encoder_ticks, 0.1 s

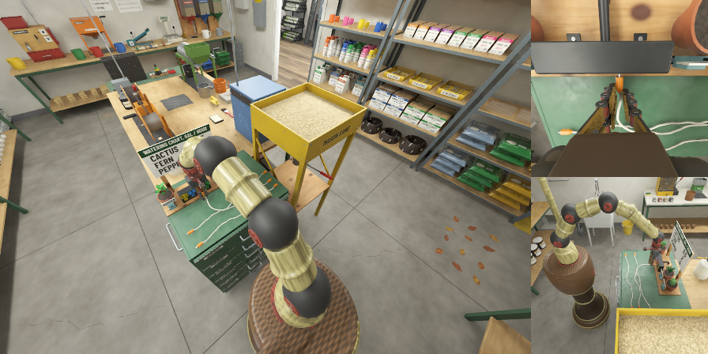R joints -3 37 28 67 0 48 1, 723 40 52, -1 0 -100, 4 -100 0, 11. Torso joints 438. Base. Camera 43 143 906, 50 -41 -76, -63 -77 1
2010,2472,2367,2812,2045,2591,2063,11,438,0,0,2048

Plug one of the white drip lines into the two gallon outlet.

2011,2481,2361,2801,2044,2598,2056,0,438,0,0,2048
